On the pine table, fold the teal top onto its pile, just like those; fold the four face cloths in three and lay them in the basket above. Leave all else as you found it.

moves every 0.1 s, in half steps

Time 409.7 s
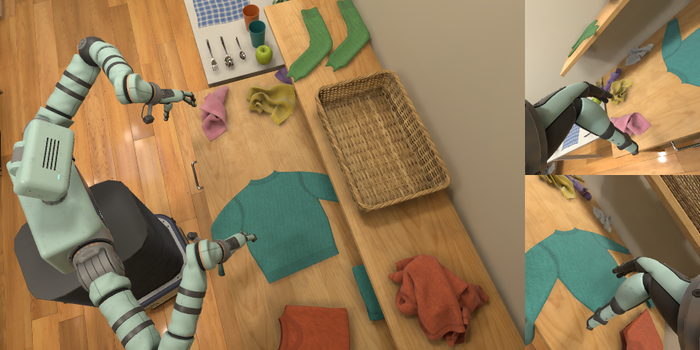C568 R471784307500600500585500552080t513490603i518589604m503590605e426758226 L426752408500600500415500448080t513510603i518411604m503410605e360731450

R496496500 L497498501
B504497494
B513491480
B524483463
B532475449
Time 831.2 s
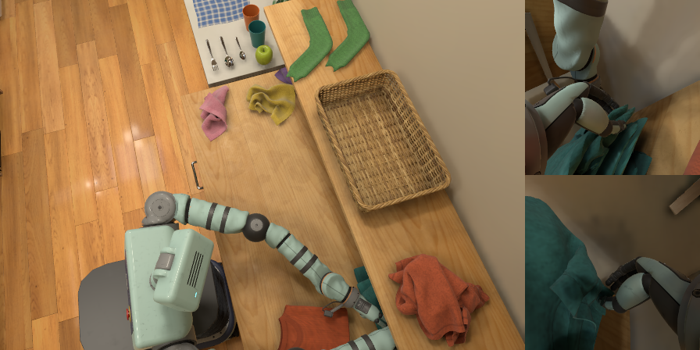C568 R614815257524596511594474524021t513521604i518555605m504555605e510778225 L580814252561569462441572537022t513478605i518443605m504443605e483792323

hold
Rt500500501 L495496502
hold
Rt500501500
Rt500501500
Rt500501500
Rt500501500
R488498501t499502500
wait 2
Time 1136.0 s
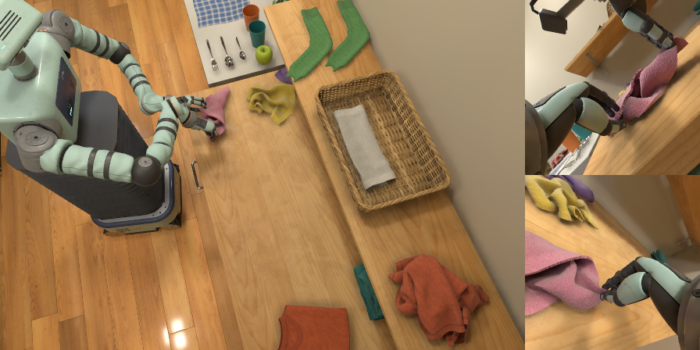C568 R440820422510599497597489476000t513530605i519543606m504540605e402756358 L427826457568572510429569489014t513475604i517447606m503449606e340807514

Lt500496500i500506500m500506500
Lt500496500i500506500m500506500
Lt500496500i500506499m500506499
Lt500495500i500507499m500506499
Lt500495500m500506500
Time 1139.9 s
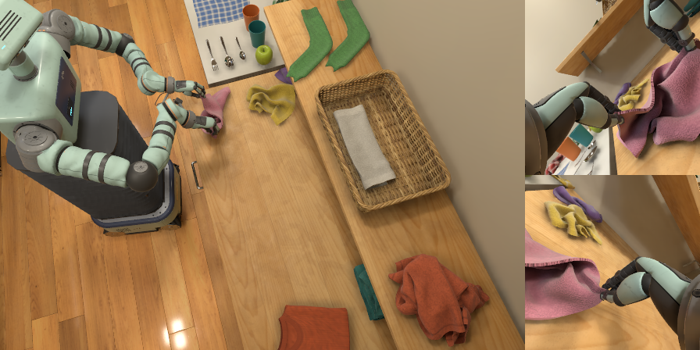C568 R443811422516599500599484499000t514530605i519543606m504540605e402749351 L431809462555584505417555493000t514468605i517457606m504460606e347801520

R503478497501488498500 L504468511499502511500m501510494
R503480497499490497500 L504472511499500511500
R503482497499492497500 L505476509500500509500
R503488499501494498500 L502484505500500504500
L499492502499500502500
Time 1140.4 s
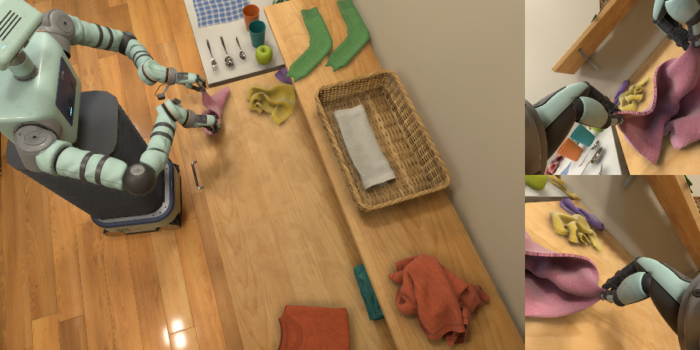C568 R444807422517598501598483507000t514530605i519543606m504540605e402747348 L432803464547588504412547493000t513468606i517457606m503461606e350799520

hold
hold
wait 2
R497498501
hold
hold
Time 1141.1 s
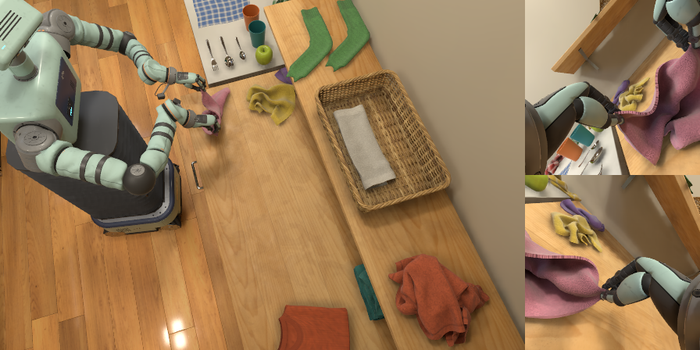C568 R444807422517598501598483507000t514530605i519543606m504540605e402747348 L432803464547588503412547493000t513468606i517457606m503461606e350799520

R499478497500498500500 L501476503499502506500e518486504
R501458494501494498500 L504456506500504513500
R504448491501492498500 L506444507499506517500
R504442491499492497500 L507438508498506519500
R504438491499492497500 L509432509499506517500
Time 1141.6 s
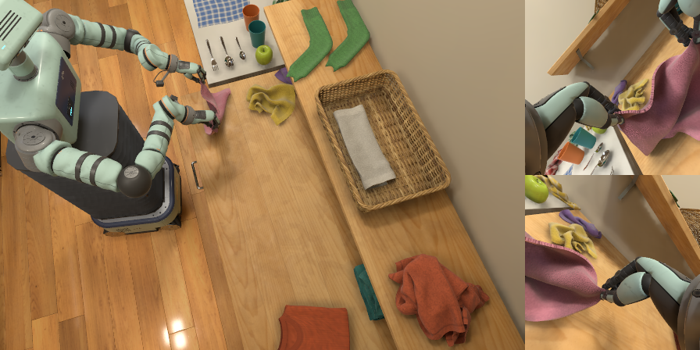C568 R445795420519598502597481513000t514530605i519543606m504540605e401741344 L433791466534594501406534497000t513468606i517457606m503461606e357795518

R505432489502492496500e493458481 L512428508500504515500e551464486
R503430488502492496500 L513426506501504512500
R501428487501492498500 L514424504501504507500
R501428489501494498500 L513428501500504504500
R501428489500494496500 L513430501500504504500
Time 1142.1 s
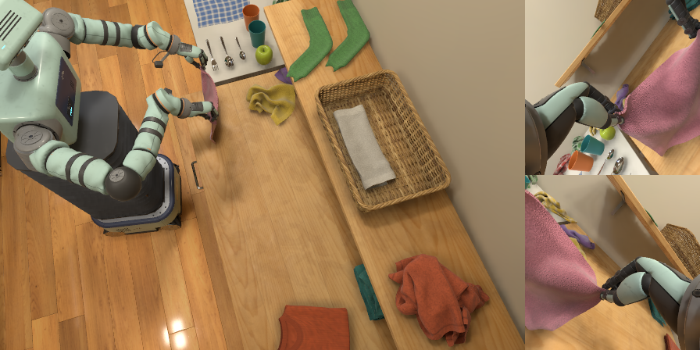C568 R447779417521598505596478519000t514530605i519543606m504540605e398730338 L437774467526596500404526501000t513468606i517457606m503461606e370785514

R500432491499494497500 L515432500
R499436493501494498500 L515436500501502503500
R499442493 L513444500
R499452493501498498500 L510452498
R500470496 L503472497
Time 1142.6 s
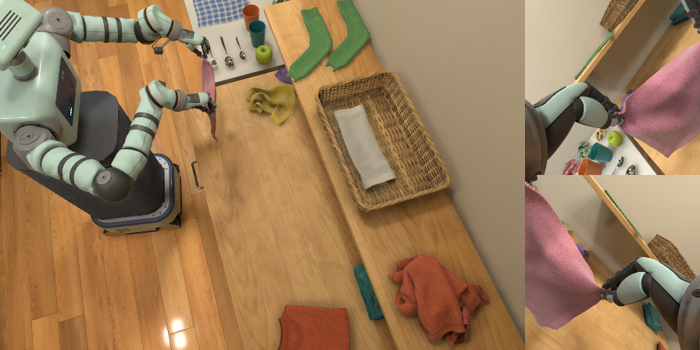C568 R447762415523597506594476523000t514530605i519543606m504540605e395722335 L441757467524597500403524503000t513468606i517457606m503461606e379774511

L500488500
R497496501
hold
hold
hold
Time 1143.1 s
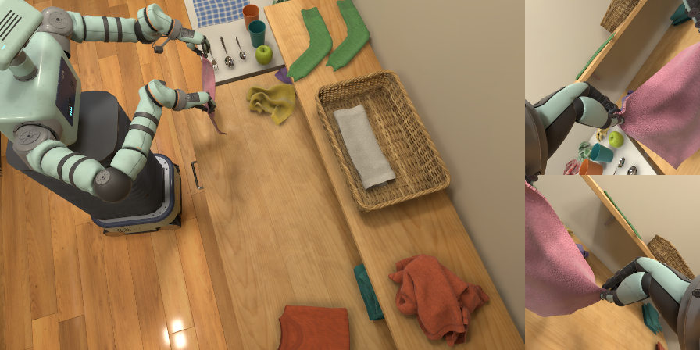C568 R447762415523597506594476523000t514530605i519543606m504540605e395721334 L442757467524597500403524503000t513468606i517457606m503461606e380773510

L496498500
L495498502
hold
hold
hold
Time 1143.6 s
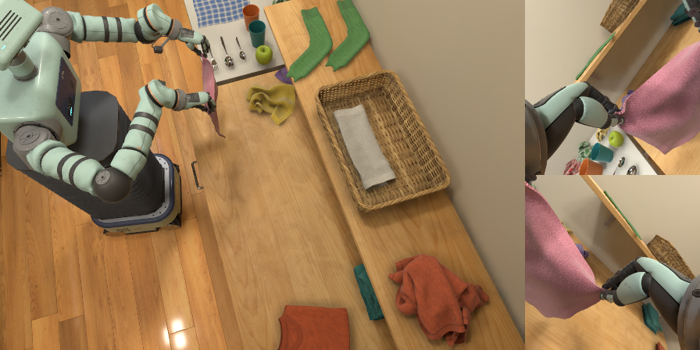C568 R447762415523597506594476523000t514530605i519543606m504540605e395721334 L441757467524597500403524503000t513468606i517457606m503461606e379774511

hold
hold
hold
hold
hold
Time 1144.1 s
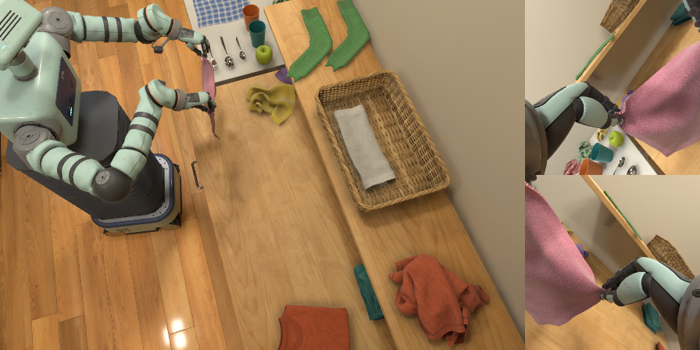C568 R447762415523597506594476523000t514530605i519543606m504540605e395721334 L441757467524597500403524503000t513468606i517457606m503461606e379774511

hold
hold
hold
hold
hold
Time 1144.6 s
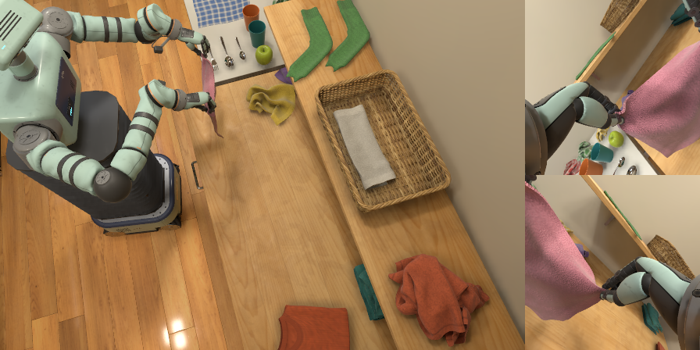C568 R447762415523597506594476523000t514530605i519543606m504540605e395721334 L441757467524597500403524503000t513468606i517457606m503461606e379774511

hold
hold
hold
B502495501
B506488503
